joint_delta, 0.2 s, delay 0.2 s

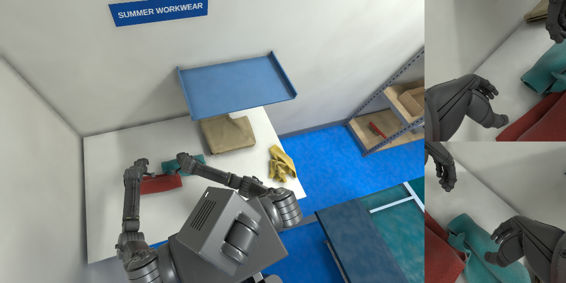R joints 24 10 -50 85 -3 -67 59, 520 -9 76, 1 11 -99, 100 -8 0, 25, tips 13 20 104, 18 58 106, 3 58 105, -11 58 102, -23 60 92. L joints 21 19 -25 78 27 -53 2, 569 167 66, -1 -5 -100, -96 29 0, 42, tips 13 -12 105, 18 -67 106, 3 -67 105, -10 -67 102, -23 -69 92. Torso joints 872. Base. Camera 57 79 1214, 40 -24 -88, -41 -91 6

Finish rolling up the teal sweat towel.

R505528517503534510476516t500492500i500508500m500508500r500509500l500508500 L434535514587498493518499t500500500i500500500m500500500r500500500l500500500 B500500500
